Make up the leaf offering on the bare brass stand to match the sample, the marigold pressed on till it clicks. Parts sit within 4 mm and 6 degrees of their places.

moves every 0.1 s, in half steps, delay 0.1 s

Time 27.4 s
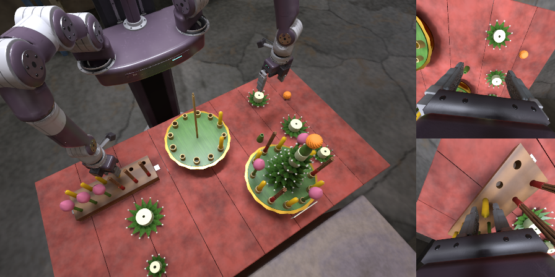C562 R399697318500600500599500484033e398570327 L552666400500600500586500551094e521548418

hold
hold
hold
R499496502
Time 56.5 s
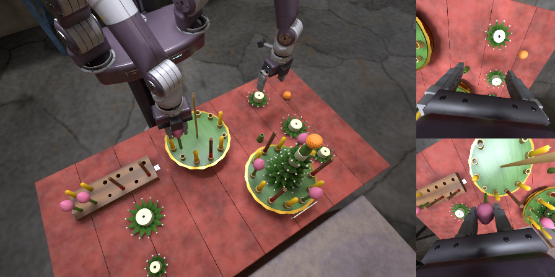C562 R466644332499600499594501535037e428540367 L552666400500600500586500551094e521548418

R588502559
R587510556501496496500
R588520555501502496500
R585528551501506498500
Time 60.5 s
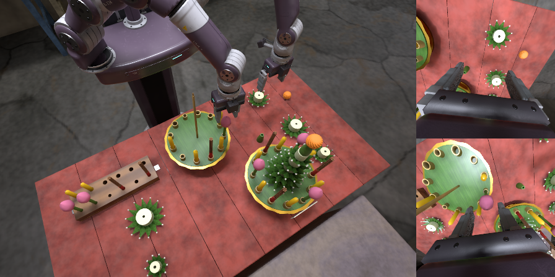C562 R505656355500600499594500535054e453556375 L552666400500600500586500551094e521548418

R413482442500508500500
R410492440501508503500
R407500444501508503500
R407506448501510503500
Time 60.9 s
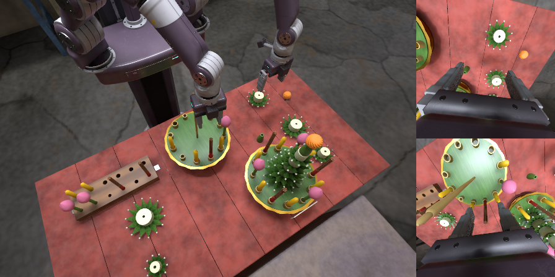C562 R490651346501600500595499530054e442548370 L552666400500600500586500551094e521548418

R404510451501510503500
R404514451501510503500
R402518453503512503500
R403518455503512503500
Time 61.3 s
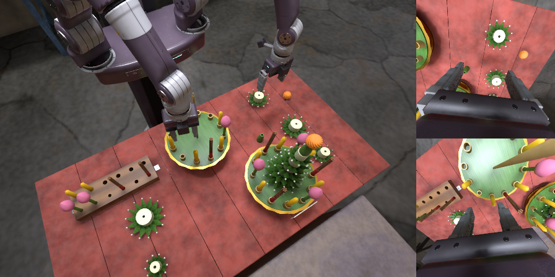C562 R468653333500600502597499522054e432545364 L552666400500600500586500551094e521548418

R405520456504512501500
R402520457504514501500
R400522456501516503500
R402522457501518503500
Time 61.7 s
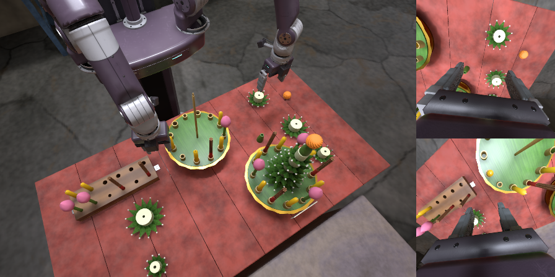C562 R451657325500600505599499514054e423545356 L552666400500600500586500551094e521548418

R403520455499520502500
R403520455499522502500
R403520455497524501500
R401522455497528503500
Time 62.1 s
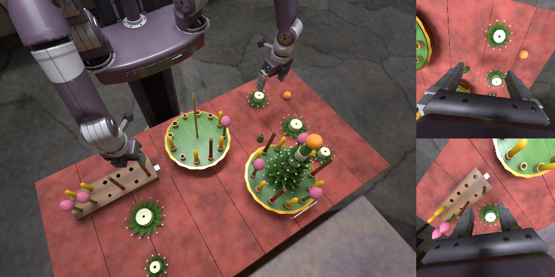C562 R428662314501600506600499498054e413548348 L552666400500600500586500551094e521548418

R403520455495528503500
R405520456495530503500
R404520453495530503500
R403520455495530503500
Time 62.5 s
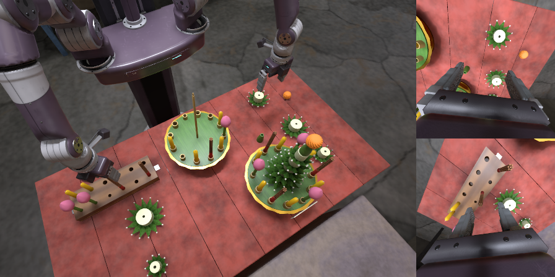C562 R410666305502600505598499480054e401552341 L552666400500600500586500551094e521548418

R408520459495530503500
R416522461495528503500
R436520470497522503500
R457518483497514503500
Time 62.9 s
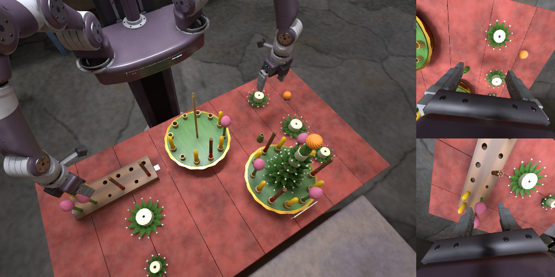C562 R388671294501600501590499456054e390558335 L552666400500600500586500551094e521548418

R480510492
hold
R497498501
hold
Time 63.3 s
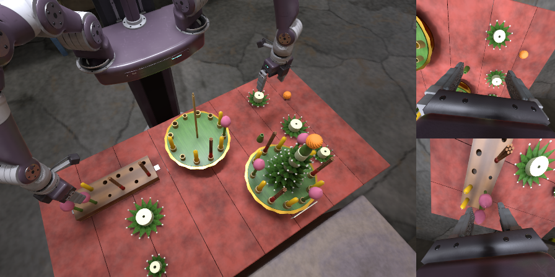C562 R383674292500600500587500451054e387561333 L552666400500600500586500551094e521548418

R499498502500502500500
hold
hold
hold
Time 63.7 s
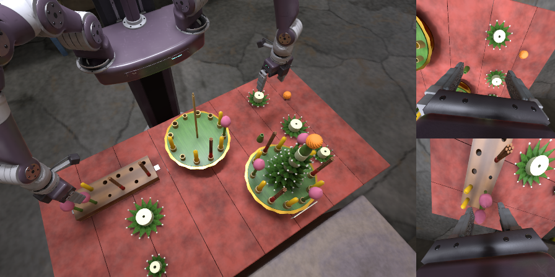C562 R382674292500600500587500450054e387561333 L552666400500600500586500551094e521548418

hold
R499516502
R499536502
R499548502
R501550503
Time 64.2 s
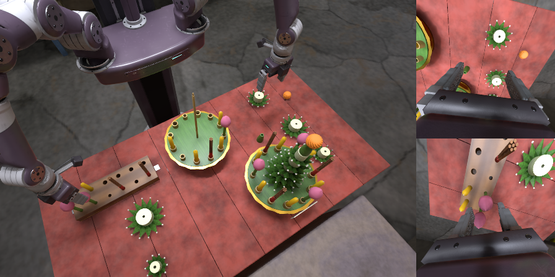C562 R382679292500600500587500450054e386564332 L552666400500600500586500551094e521548418

R501546503
R499534502
R499518504
hold
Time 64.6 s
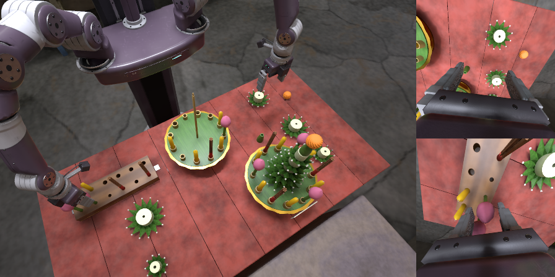C562 R383688292500600501587500450054e386571328 L552666400500600500586500551094e521548418

hold
R499498502500500500460
R500498500500500500460
R500498500500500500460
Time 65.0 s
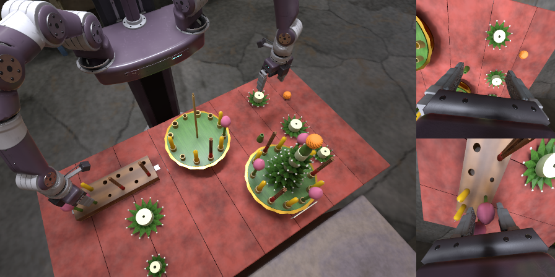C562 R383689292500600500587500450038e386572328 L552666400500600500586500551094e521548418

R499498502500500500490
R499494502498500499490
R499474502498500499490
R499452502
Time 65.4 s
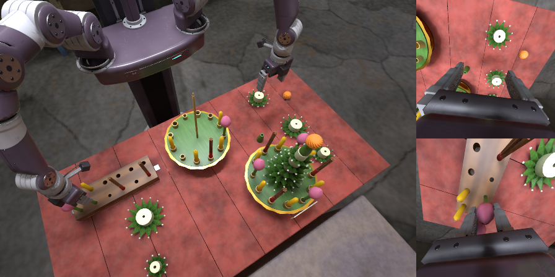C562 R383688292500600500587500450037e386572328 L552666400500600500586500551094e521548418

R501434503
R505424504500498500500
R533430508502490501500
R565442512502480501500
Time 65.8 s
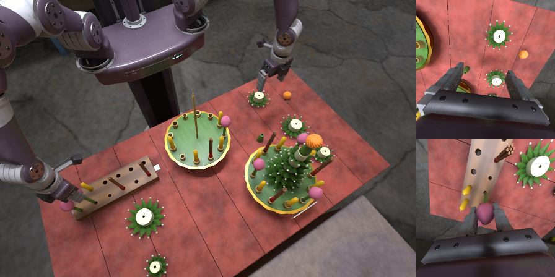C562 R383676292500600499587499451037e387562333 L552666400500600500586500551094e521548418

R587456517502474501500
R598466522501470498500
R602474530501468498500
R600476535501468498500
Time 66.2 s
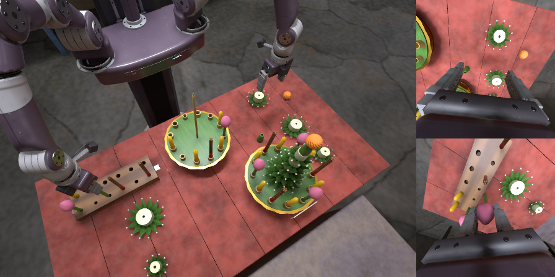C562 R403665296499600499595500470037e397554339 L552666400500600500586500551094e521548418

R598478541501468498500
R595480546501468498500
R595482552503470499500
R594484556503472499500
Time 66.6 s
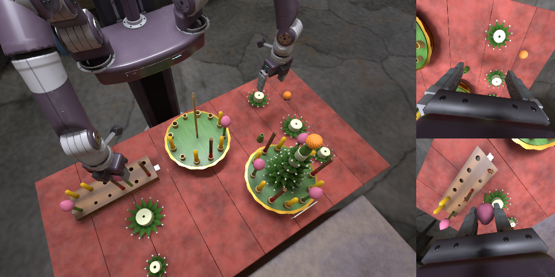C562 R424661305499600499600501493037e409549345 L552666400500600500586500551094e521548418

R591486558501472498500
R588486561501472498500
R587488563501474498500
R587490563503474499500
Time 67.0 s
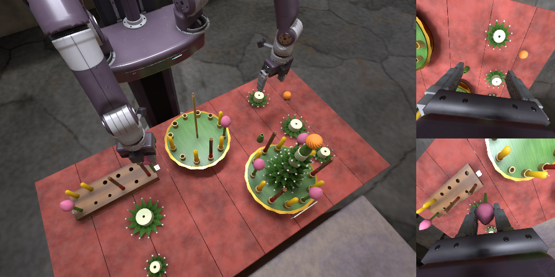C562 R441658315499600499599501512037e420546353 L552666400500600500586500551094e521548418

R583492562503474499500
R575494557501478498500
R557500545501484498500
R539504531501488498500
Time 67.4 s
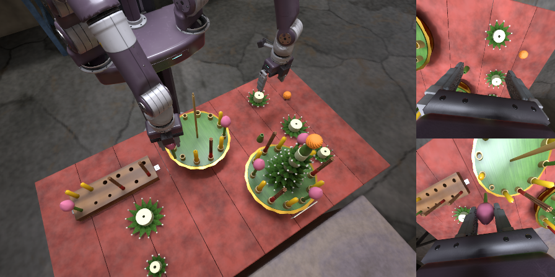C562 R461657329499600499595501531037e429546361 L552666400500600500586500551094e521548418

R518504516
hold
hold
hold
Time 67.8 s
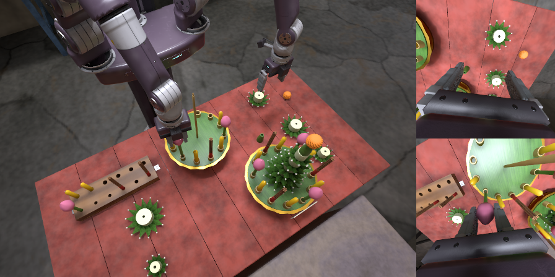C562 R465658332500600500594500534037e432547362 L552666400500600500586500551094e521548418

hold
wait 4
R497514501500500500509
R497528503
R497530503
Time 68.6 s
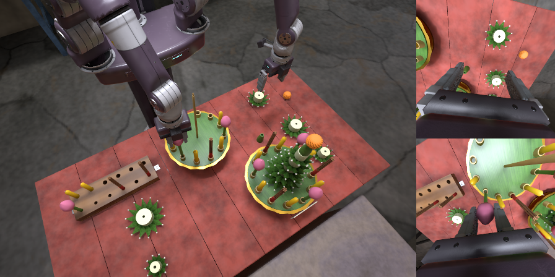C562 R465659332500600500594500534037e432548362 L552666400500600500586500551094e521548418

R497526501
R497526501
R497526501e515514484 Le499500502
R497524501
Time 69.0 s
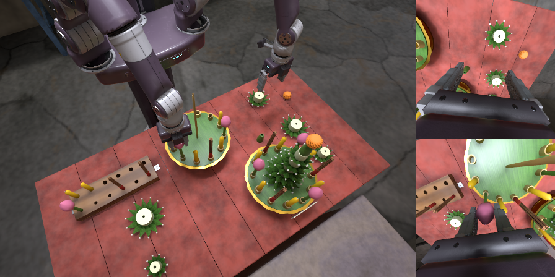C562 R465666332500600500594500534038e435551360 L552666400500600500586500551094e521548418

R498518499
R497510501
R497502501500500500509
hold
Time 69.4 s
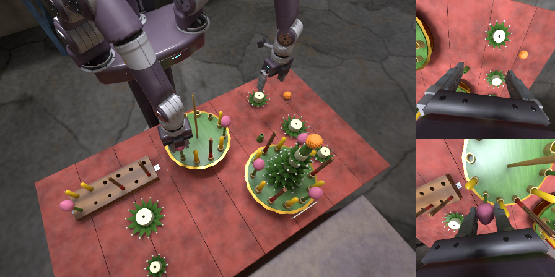C562 R465670332500600500594500534038e437553358 L552666400500600500586500551094e521548418

hold
hold
hold
hold
R497500501500500500516
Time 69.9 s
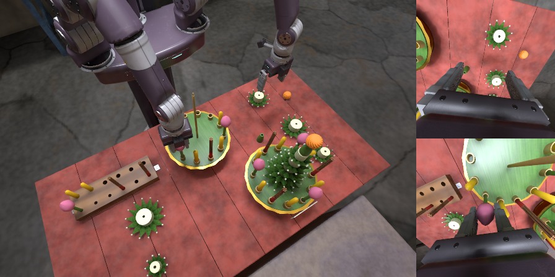C562 R465670332500600500594500534038e437554358 L552666400500600500586500551094e521548418

hold
hold
hold
R497484501
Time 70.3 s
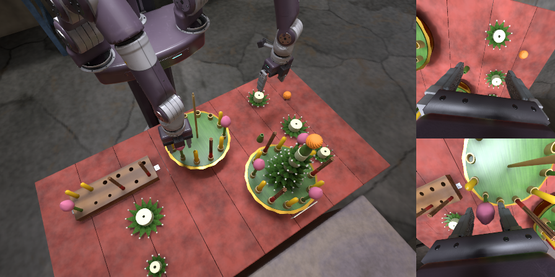C562 R465670332499600500594501534054e437554358 L552666400500600500586500551094e521548418

R497462501
R496436499
R494414494498498499500
R483428467491494495500
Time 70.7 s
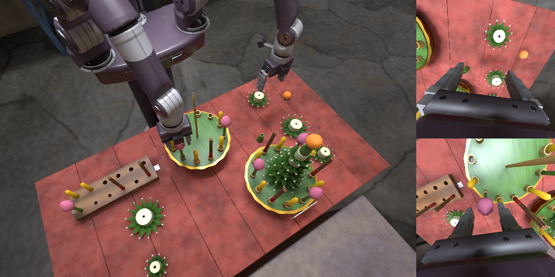C562 R465662332500600500594500534054e434549360 L552666400500600500586500551094e521548418

R468470429480488492500
R455516410472490489522
R448544412466496487500
R450552432466502487500
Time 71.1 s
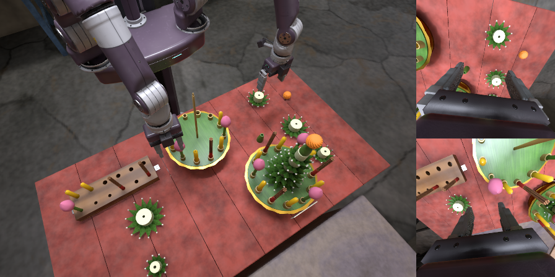C562 R461654322505599489592500540055e427544360 L552666400500600500586500551094e521548418

R462546455472504489500
R470540470478504489500
R468540469480508492500
R465544466480512492500e457588539 Le501502496
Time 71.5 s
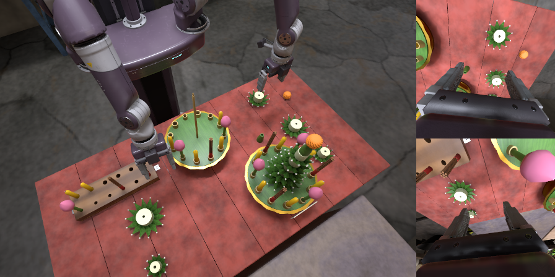C562 R451666307514593467592500538076e422553357 L552666400500600500586500551094e521548418

R463548463477516493500
R463546463479518493500e469588532 Le501502498
R468538469482520497500e490558505 Le501500496
R473536471484520497500e504542489 Le501500496
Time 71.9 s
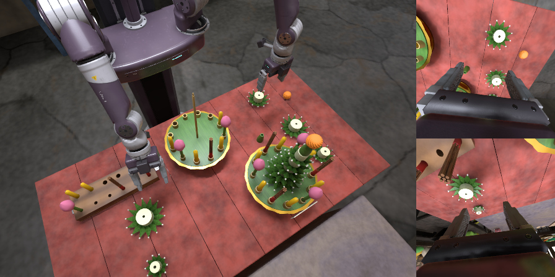C562 R443677299514586452596500528076e413572364 L552666400500600500586500551094e521548418

R477536466482524497500e510542480 Le501500496
R476538463482530497500e516546476 Le501500496
R474538463484534497500e521546473 Le503500497
R476536463485536500500
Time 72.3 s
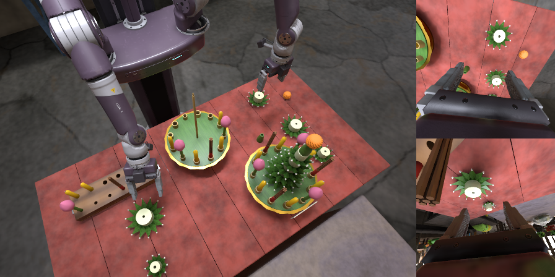C562 R438685291506580440600500510076e415581360 L552666400500600500586500551094e522548418

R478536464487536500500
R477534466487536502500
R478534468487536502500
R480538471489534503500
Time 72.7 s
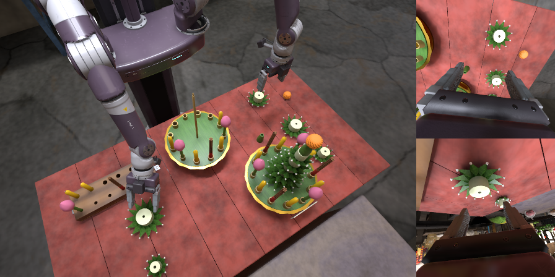C562 R433693283488574433598500483076e421592353 L552666400500600500586500551094e522548418

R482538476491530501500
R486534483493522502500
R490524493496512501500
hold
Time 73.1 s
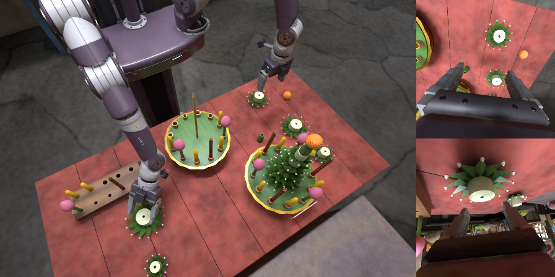C562 R430701277472569433592500461076e426603348 L552666400500600500586500551094e522548418

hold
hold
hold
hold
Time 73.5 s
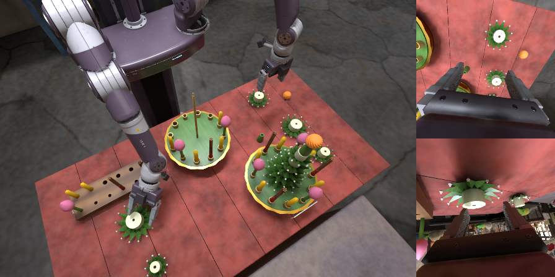C562 R430702277471568433592500460076e426605348 L552666400500600500586500551094e522548418

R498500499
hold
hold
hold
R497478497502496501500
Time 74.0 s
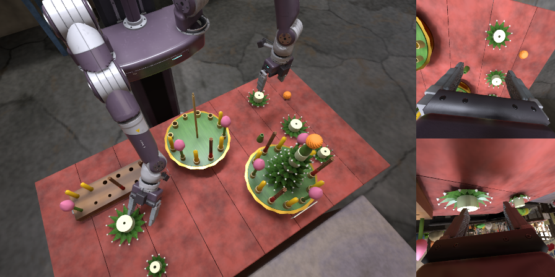C562 R430702277471568433592500460076e426605348 L552666400500600500586500551094e522548418

R495458490504490499500
R491452481509480497500
R488456471512472495500
R487466469514470496500
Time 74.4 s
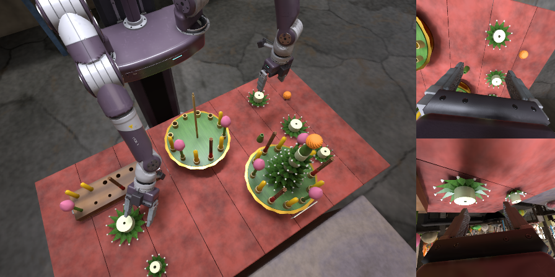C562 R429697275475570433594500465076e422598348 L552666400500600500586500551094e522548418

R487472469516468497500
R485476468518468497500
R485480468517468499500
R486484471515468500500
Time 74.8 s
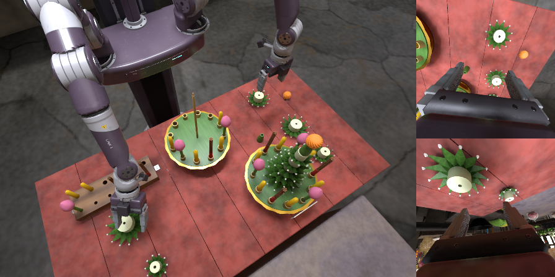C562 R426689267494579439600500491076e414589343 L552666400500600500586500551094e522548418

R486484472515468500500
R485486474515472500500
R484486476513474500500
R486486477510476501500
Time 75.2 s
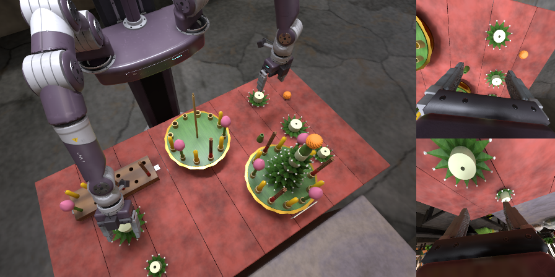C562 R423686261507586449599501515076e409582332 L552666400500600500586500551094e522548418

R487486481508480502500
R489488488506482502500
R489486488506482502500
R473484492508480502500
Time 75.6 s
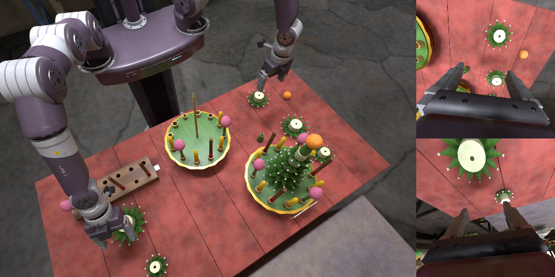C562 R421685257514589457595500531076e406577323 L552666400500600500586500551094e522548418

R459482496503474503500
R467490504497478497500
R481502515492488493500
R488510524487496494500
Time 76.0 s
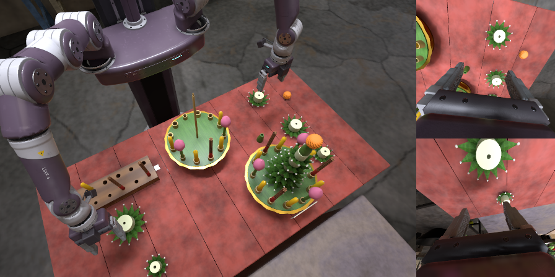C562 R415682256521590462589499546076e399577322 L552666400500600500586500551094e522548418

R488510524485498493500
R488514526485496493500
R496530528480490490500
R503548532475484486500
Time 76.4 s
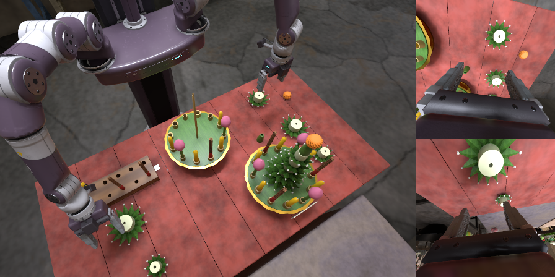C562 R412686261526585455587499549076e395577323 L552666400500600500586500551094e522548418

R505554531473484485500
R508554530477484487500
R507546523483486488500
R505536516488490492500
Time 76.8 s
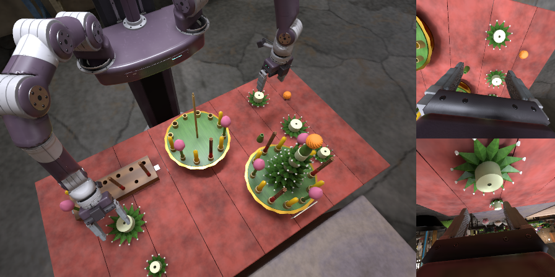C562 R413696267539574445582500558076e390589322 L552666400500600500586500551094e522548418

R503520511495494496500
R501504504499498497500
R501498503
hold
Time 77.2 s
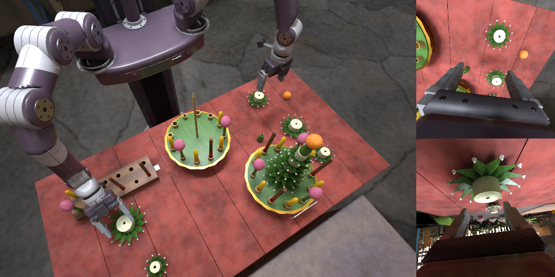C562 R414702270546569443578500563076e388596322 L552666400500600500586500551094e522548418

hold
hold
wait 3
R504514508
R508530513
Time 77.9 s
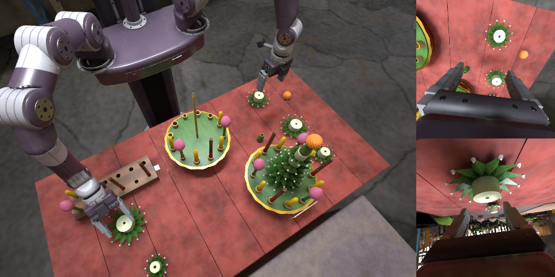C562 R414702270546568443578500563076e388596322 L552666400500600500586500551094e522548418

R507538511
R503534505
R499518502
hold
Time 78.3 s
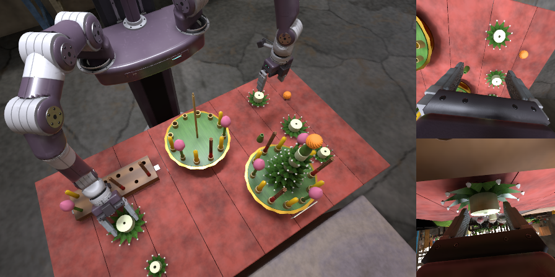C562 R416711271546568443578500563076e389603321 L552666400500600500586500551094e522548418

R499498502
R499498502500500500460
R499498502500500500460
R499498502500500500460
R499498502500500500490
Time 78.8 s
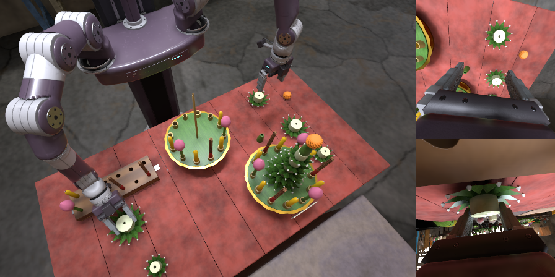C562 R416711271546568443578500563057e389604321 L552666400500600500586500551094e522548418

R499494502500500500490
R500474500500496500490
R501448496500492500500
R504424493500480500500
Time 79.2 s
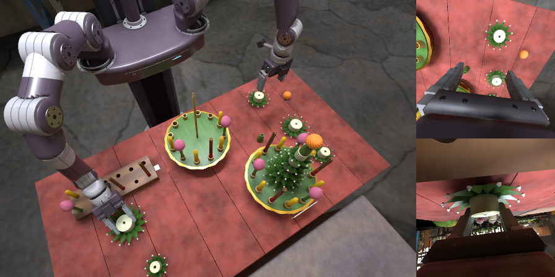C562 R416709271547568444577500564056e389602321 L552666400500600500586500551094e522548418

R507404492500470500500
R507394490500464500500
R510394495501464498500
R518396510501468498500
